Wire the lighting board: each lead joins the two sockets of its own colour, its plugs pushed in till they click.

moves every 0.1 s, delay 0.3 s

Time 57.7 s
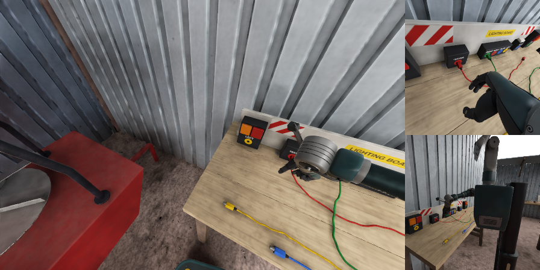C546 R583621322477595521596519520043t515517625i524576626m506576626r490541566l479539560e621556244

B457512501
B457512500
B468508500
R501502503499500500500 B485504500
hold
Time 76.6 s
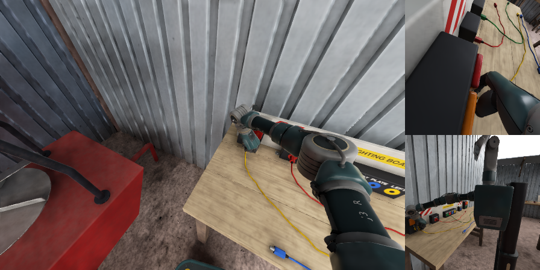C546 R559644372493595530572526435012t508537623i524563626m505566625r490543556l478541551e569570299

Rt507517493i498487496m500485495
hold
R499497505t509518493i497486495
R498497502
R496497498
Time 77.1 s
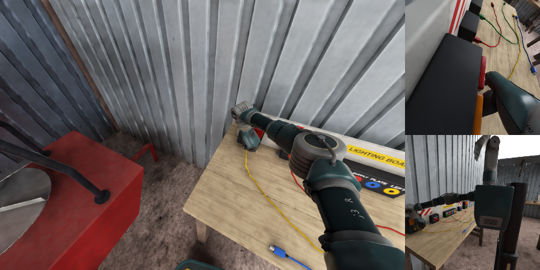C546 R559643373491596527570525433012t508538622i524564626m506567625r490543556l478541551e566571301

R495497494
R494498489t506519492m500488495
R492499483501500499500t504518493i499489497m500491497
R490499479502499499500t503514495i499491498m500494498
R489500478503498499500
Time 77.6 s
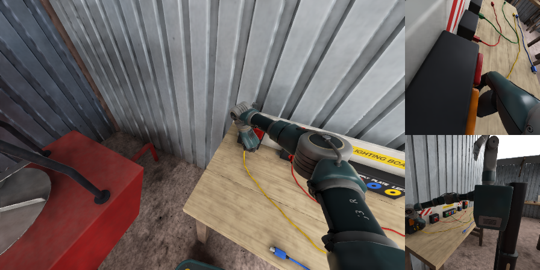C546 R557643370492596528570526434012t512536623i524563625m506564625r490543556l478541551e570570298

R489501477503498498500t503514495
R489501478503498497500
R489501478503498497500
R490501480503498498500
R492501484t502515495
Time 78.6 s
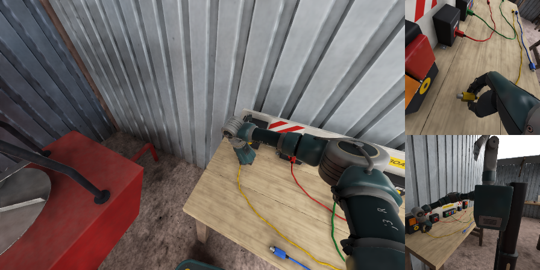C546 R549643354495593536575527439013t510535623i524562626m506564625r490543556l478541551e582569293

hold
R499499499t502515495i498493498
hold
hold
R502500504
R505500509
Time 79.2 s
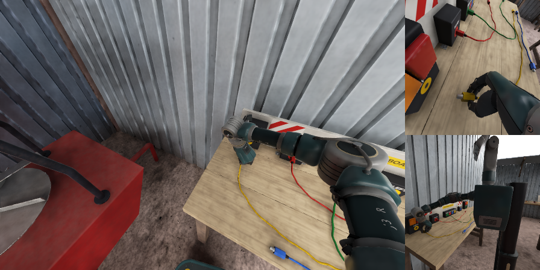C546 R550644354495593535575527439013t510535623i524562626m506564625r490543556l478541551e581569293

R508501515499501501500
R510501519499502501500
R512502520499503501500
R511501519499502500500
R510501517499502500500
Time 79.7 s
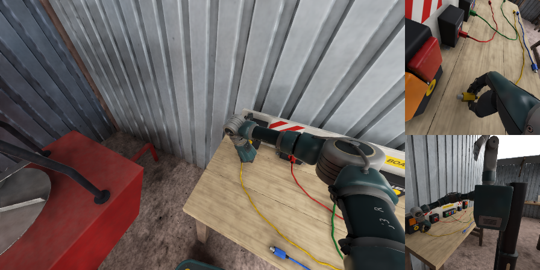C546 R552644359494594534574527438013t509536623i524562626m506565625r490543556l478541551e579570295

R508500515
R506500511
R504499509
R503499506
R502499505500501500500
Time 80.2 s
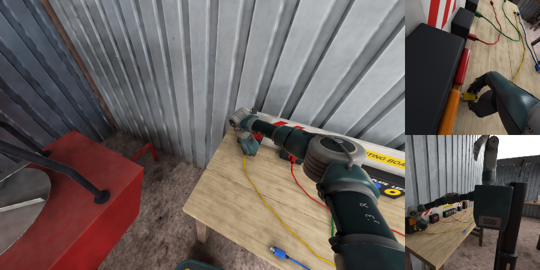C546 R558645368495594533571526435013t509536623i524562626m506565625r490543556l478541551e573571297

R500497505499503501500t502515495i499494498
R499495507498504501500t503515494i499493497m500492497
R499494508497505501500t504517493i499491497m500489496
R498494508497506502500t507518493i499491497m499487495
Rt508517493i498489496m499484494
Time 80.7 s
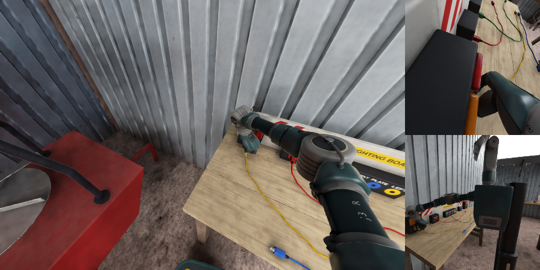C546 R560645371494595531569526433012t507537622i524562626m506566626r490543556l478541551e568571299

hold
Rt508516494
hold
hold
R498497501
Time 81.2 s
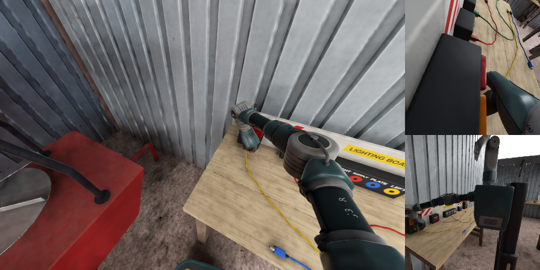C546 R559644373494596527564525428011t506539621i524563625m505568626r490543556l478541551e563572301

R496497497t509516494
R495497493
R493498488
R491499482501499499500t507517494i498491498m500489496
R490499479502498499500t505513495i498494498m500491497
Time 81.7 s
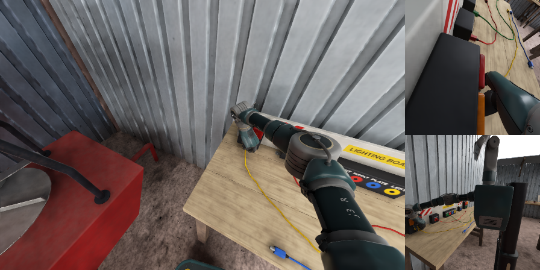C546 R558643372494596528564525428011t508538622i525562625m506566625r490543556l478541551e566571300

R490499478503496499500i498493498m500492497
R489500478503494498500t504516494i498491498m500491497
R488500477503493498500t504515495i499492498
R488500478504493498500t504514495i499493498m500492497
R491500480503495498500t504515495i498493498
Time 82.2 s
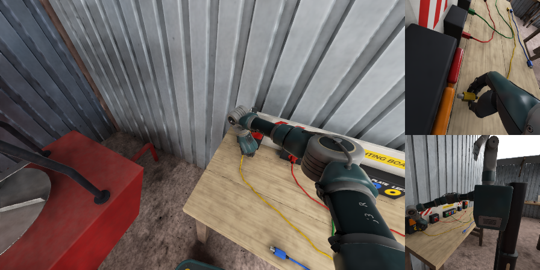C546 R554643363495595532568527432012t509536622i524563625m506565625r490543556l478541551e576570296

R492500484501497499500t504514495
R495500492500498500500
R499500499
hold
R500500501
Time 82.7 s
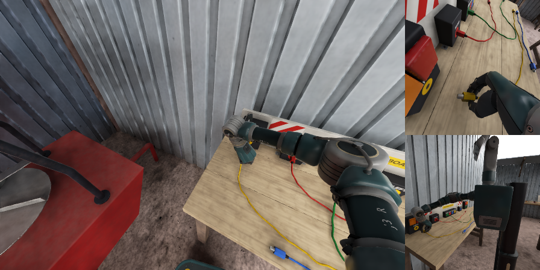C546 R549643354494593536575528440013t509536622i524563626m506565625r490543556l478541551e582569293

hold
hold
hold
R502500504500501500500
R505500510
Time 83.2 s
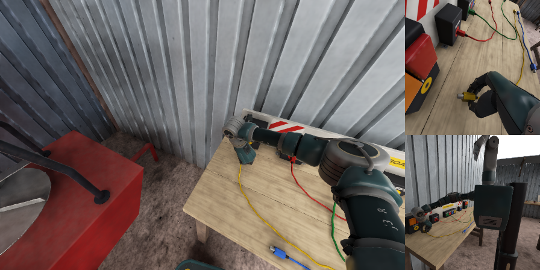C546 R550644354494593535575528440013t509536622i524563626m506565625r490543556l478541551e582569293

R508500516499502500500
R510500520499503500500
R511500521499503501500t503514495
R511500519499502501500
R510499517499502500500
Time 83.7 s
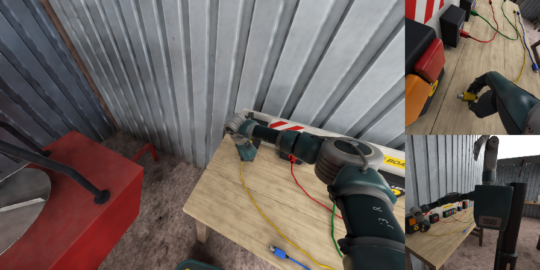C546 R553644361495594534573527437013t509536622i524563626m506565625r490543556l478541551e578570295

R508499515
R505499512500501500500
R504499508
R503499506
R502499505
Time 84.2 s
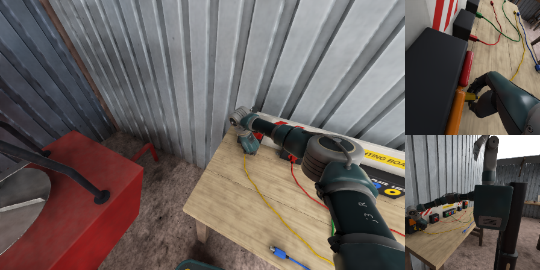C546 R558644369495594533571527435012t509536622i524562626m506565625r490543556l478541551e572570297

R500497505499503500500
R498495506498505501500
R498493508498506502500t503516494i499492497m500490496
R498493508498506502500t504517494i498489497m501488496
Rt504519493i498487496m501486495
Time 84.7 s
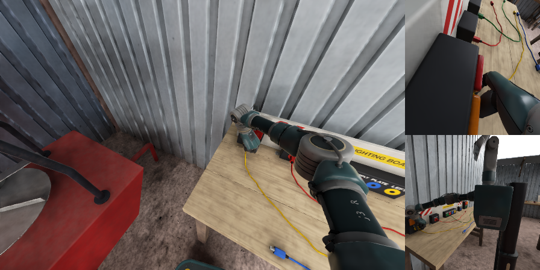C546 R560644372495595531569526432012t509537622i524563626m505566625r490543556l478541551e569571299

R499496503
Rt503517493i497485495
hold
hold
R499497505
R500497506
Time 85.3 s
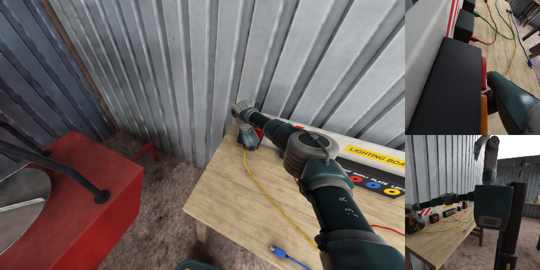C546 R559643373494596528563525427012t509539622i525565626m506567626r490543556l478541551e563571301

R500496508
R500495508
R501496506t508516493m500485494
R502498504
R502498503
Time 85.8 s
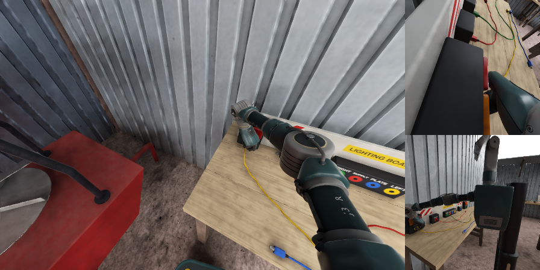C546 R559643375494596528563525427012t509539622i525565626m506567626r490543556l478541551e561571302

hold
hold
R500497501
R499497498t505513495i498488496m500489496
Rt502505499i499496499m500496499
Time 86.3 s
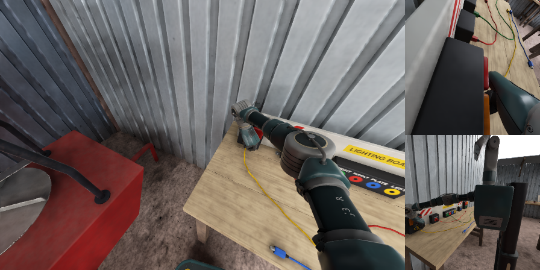C546 R560643374494596528563525427012t510539622i525565626m505566625r490543556l478541551e562571302

Rt499500500i500501500m500501500
Rt500500499i500502500m500502500
R499498499t500499500i500502500m500502500
Rt500498500i500502500m500502500
Rt500496500i499503500m500504500
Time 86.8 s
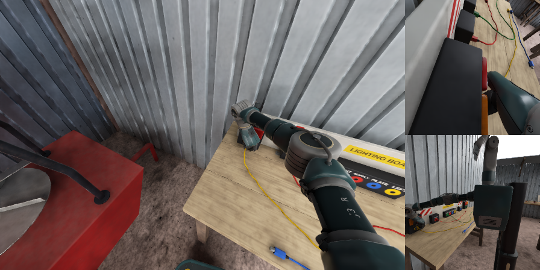C546 R559642373494595529564526427015t510537622i525567626m505568625r490543556l478541551e564571300

Rt500497500
Rm500503500
Rt502496501m501499500r500498502l500499502
Rt503494502i500499499m501497500r500499504l500499503
Rt504494502m501496500r500499503l501497504
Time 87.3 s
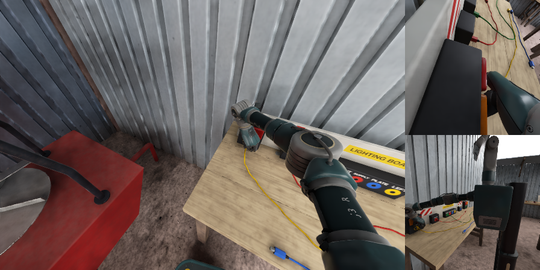C546 R560642373495595530564526427023t510533622i524571626m505573625r490543556l478541551e564570300

R498499497t503496501i500499499r500499506l501499505
R498499496
R498499496l500500503
Rt500499500r500500502
Rt501499500i500499500r500500502l500500501
hold
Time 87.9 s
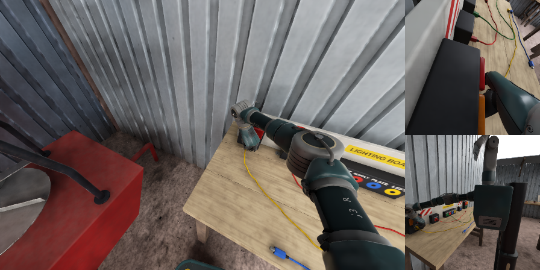C546 R559642373495595530564526427027t514527624i524569625m506569626r490540564l479539558e566570300

Rt501503501i500496501m500495500l501500501
Ri500496501
Rt500504500i500494500m500494500
Rt500505500i500498499m500500499
Rt500505500
Rt500504500
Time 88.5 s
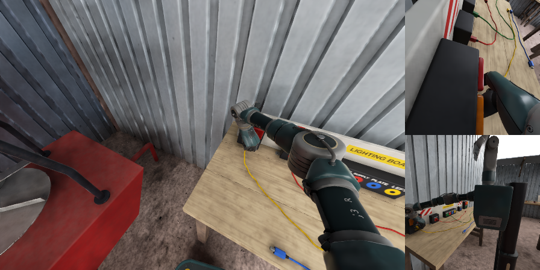C546 R559642372495595529564526427022t515528625i524566626m506566626r490540566l479539559e566570300

Rt500505500m500501500
Rt500504499i499497500m500498500
Rt501513496i498492498m500493498r500500498l500501498
Rt502521491i498487496m500489496r500500497l500500497
Rt503523490i498486495m499489495r500500497
Rt503524490i498485495m499488495r500500497l501500498
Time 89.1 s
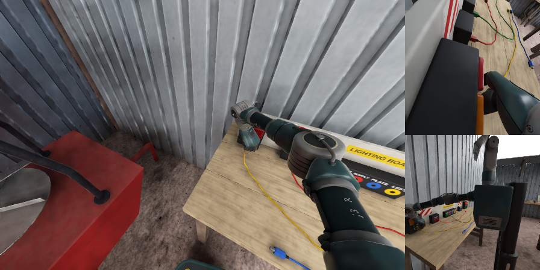C546 R559642372495595530564526427015t515535624i524565626m506565625r490540566l479539559e566570300

Rr500500497l501501498
Rm500489496r500500497l501501498
Rr500500497l500500498
hold
Rr500501497l500500498
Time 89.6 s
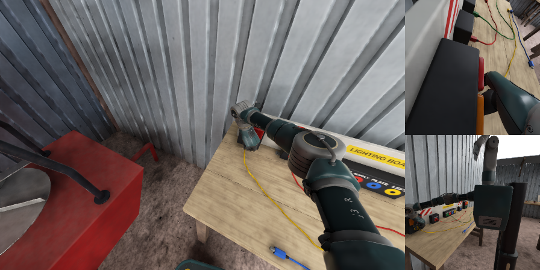C546 R559642372495595530564526428013t515536624i524564625m506564625r490540561l479540555e566570300

R498499498
hold
Rr499501499l500501499
hold
hold
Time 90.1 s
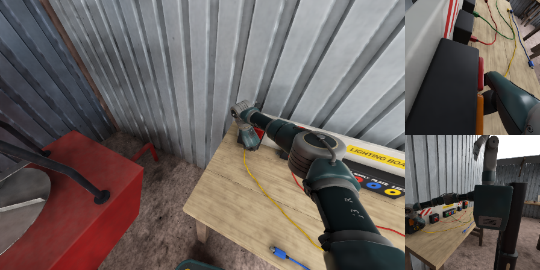C546 R559642372495595530564526428013t515536624i524564625m506564625r490541557l479540552e566570300

R499498502r500501499l500501499
R499497506
R499497508
R499497509
R501497511t504521492i498484495m500487495r500501500
R502497513t504521491i498485495m500487495
R504497514
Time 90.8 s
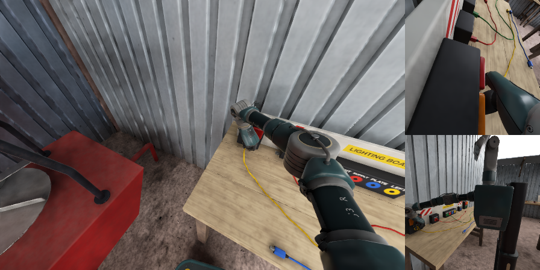C546 R559642374494596528564525427013t514538623i523566626m506566625r490542556l478542551e562571302

R504496514
R503497515
R502498516
R502497516
R502496514
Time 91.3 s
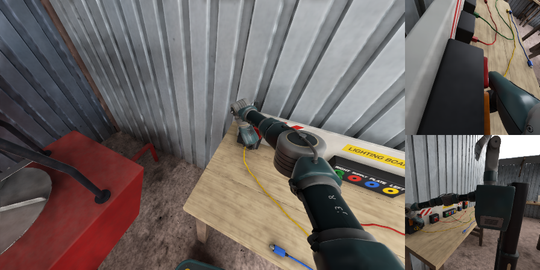C545 R559642377495596529563526427013t513541622i523569626m505569625r490543556l478542551e557572304

R500504505499500500500 B500500500
hold
hold
hold
hold
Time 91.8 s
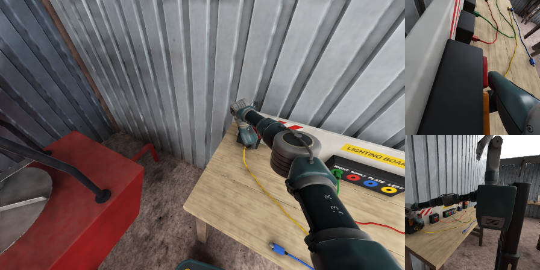C545 R559642378496595532563527427012t512542622i523570626m505570625r490543556l478542551e558572305

R499502506
R500502505
R500501504
R500501503
R499501502
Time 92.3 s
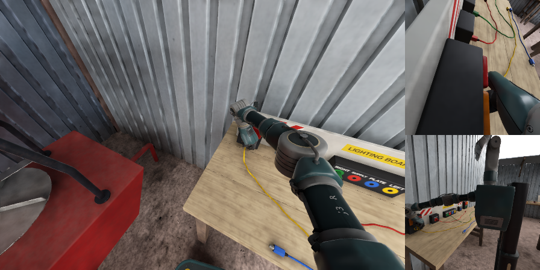C545 R559642377496595531563526427012t513542622i523570626m506570625r490543556l478542551e559572304

hold
R499500501
R499500500
R499500499
hold
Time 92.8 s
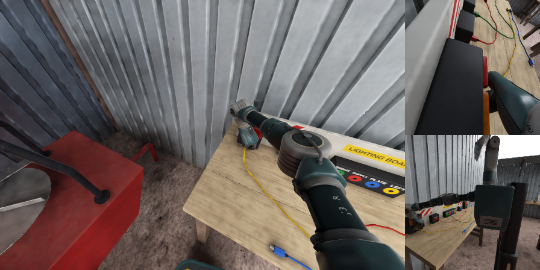C546 R559642376496595530563526427013t514541622i524569626m506569625r490543556l478542551e560571302

R500500498500499501500
R501500497499498501500
Rt503520492i498484496m499487496
R501500498
hold
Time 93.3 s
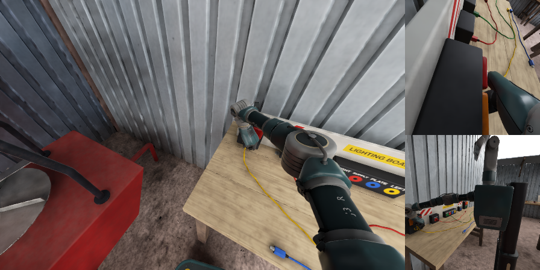C546 R559642374494595529564526428013t514539623i524567626m506566625r490543556l478542551e563571301

hold
Rt504522491i498487496m500489496
hold
Rt503519492i499489496m500491496
Rt501508498i500495499m500496499
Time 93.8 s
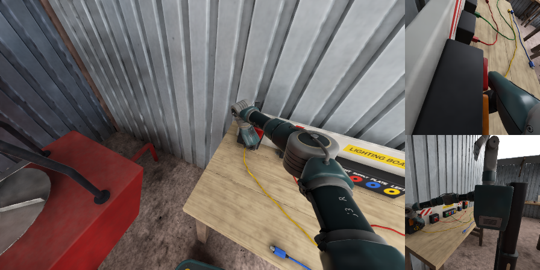C546 R560642374494595529564526428013t513538623i524566626m506566626r490543556l478542551e563571301

R499499497t500499500i500501500m499500500
R499498497t500499500m500501500
Rt500499500i499502500m500502500
R498496498t500499500i500503500m500503500
R498494497t500496500i500505500m500505500
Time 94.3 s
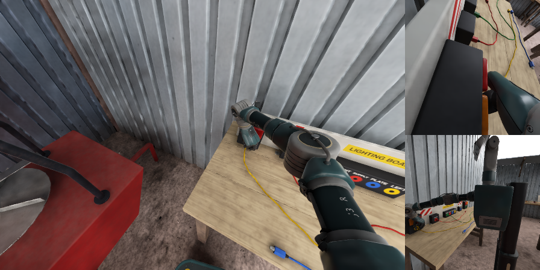C546 R560642374494595529564526428017t513535624i524567626m505567626r490543556l478542551e564570300

R497488493t501488500i500506500m500507500r500500503l500499501
R495481488i500503499m501504499r500498506l501498505
R493476476501500498500t501492500m501500499r500496505l500498504
R491475463503500495500i500499500r500498505l501498504
R491478454503498492500t501494500i500504500m500503500r500499504l501499503
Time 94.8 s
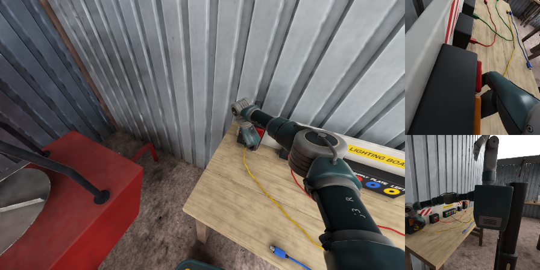C546 R559637371494596529564526428033t514525624i524573626m506574626r490542559l478540553e568568299

R491481451502494491500r500501503
R492487457504492494500r500500502l500500502e527481485
R495492466508492498500e526482484
R497496478507494501500l500500501e518489488
R498498490l500500501
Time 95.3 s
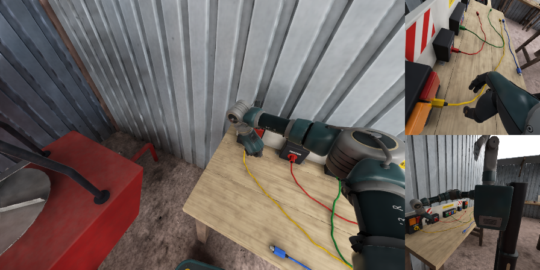C546 R555627351503594535572523434043t515518624i524576625m506576625r490540565l479539558e585559292

hold
hold
hold
hold
hold
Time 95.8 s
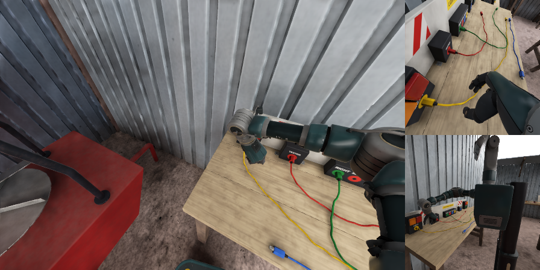C546 R554627346500591541575527440044t515517624i524576625m506576625r490540566l478539559e590557289

hold
hold
R499500500
hold
R499500500
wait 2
R500498496498504499500
R501496493495509500500
R502494490493515502500
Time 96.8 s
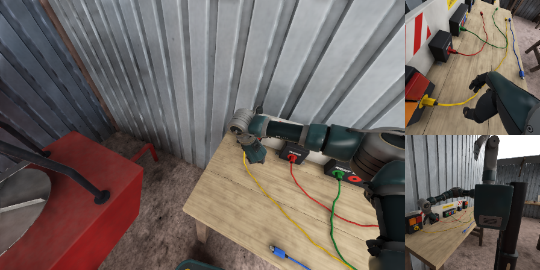C546 R554627346500591541575527440044t515517624i524576625m506576625r490540566l478539559e590557289

R504494488493520505500e501493500
R505493485496523507500
R505492484499524507500
R504493484499525503500
R503494486497525498500
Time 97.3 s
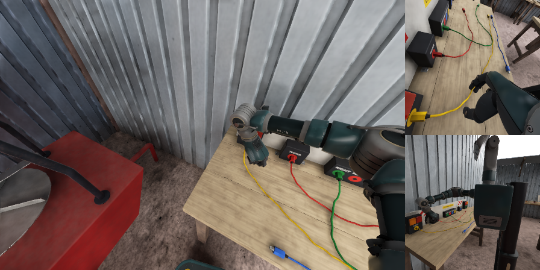C546 R556624341504595532553525419044t515517624i524576625m506576625r490540566l478539559e591555288

R501495489496521494500
R500497492496514493500
R499498495497507495500
R500499498
hold
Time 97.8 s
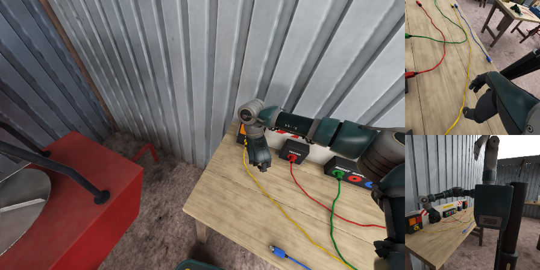C546 R558622334518595524519521404044t515517624i524576625m506576625r490540566l478539559e592556287

hold
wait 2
B500499500
B499494500
B497488500
B494480500
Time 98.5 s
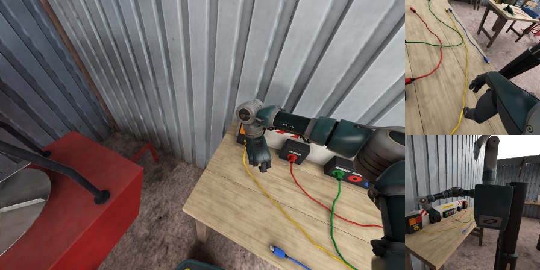C546 R559622334520595522518519403044t515517624i524576625m506576625r490540566l478539559e591556288

B492474500
B491468500
B490463500
B489458500
B488454501
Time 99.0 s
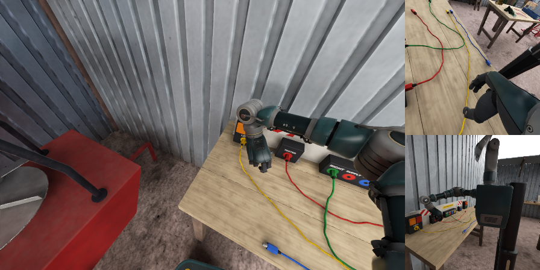C546 R559622334520595522518519403044t515517624i524576625m506576625r490540566l478539559e592556287

B487450501
B485447500
B484444500
B484443500
B485442501
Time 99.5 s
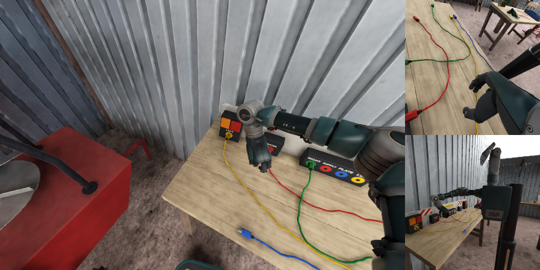C546 R559622334520595522518519403044t515517624i524576625m506576625r490540566l478539559e594556286

B485442500
B484442500
B484443500
B485446501
B486449501
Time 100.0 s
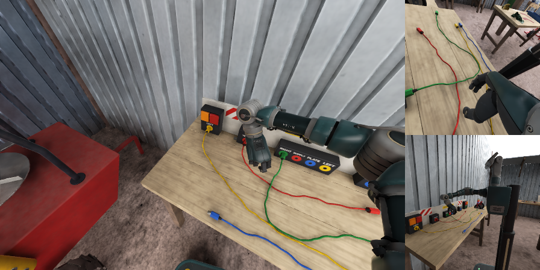C546 R559622334520595522518519403044t515517624i524576625m506576625r490540566l478539559e594556286

B487452500
B488456500
B490462500
B491467500
B493473500
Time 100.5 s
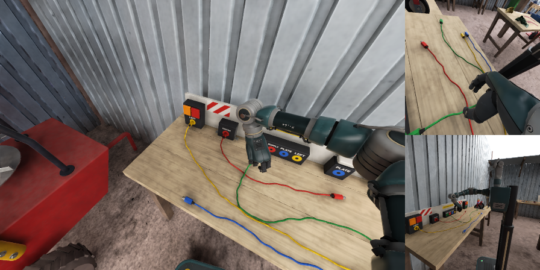C546 R558622334520595522518519403044t515517624i524576625m506576625r490540566l478539559e593556287

B494478500
B496485500
B497492500
hold
hold
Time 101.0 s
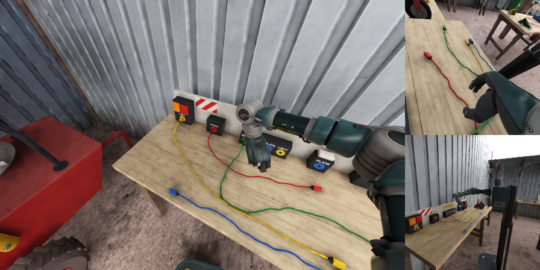C546 R558622334520595522518519403044t515517624i524576625m506576625r490540566l478539559e591556288

hold
hold
hold
R511501496501502503500e510496493
R523503493503504506500
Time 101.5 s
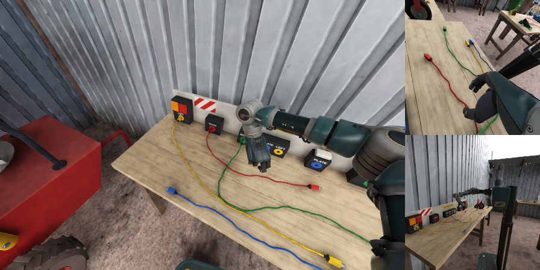C546 R559622334520595522518519403044t515517624i524576625m506576625r490540566l478539559e591556288

R538506490506507509500
R548508488507510510500e539499461
R556509487505513507500e535499460
R558510486503515503500e527502465
R558513487501516501500e520505471
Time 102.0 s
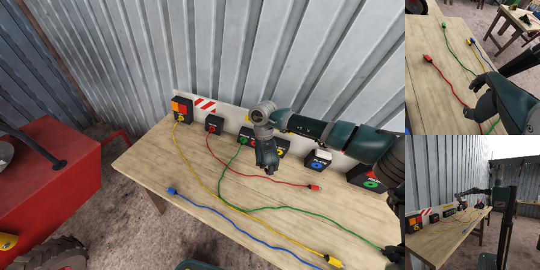C546 R570624331513595527509526404044t515517624i524576625m506576625r490540566l478539559e604555276

R557515488500517500500
R553518489496517500500
R548520490493517499500
R536517493492513500500
R524513494494508500500
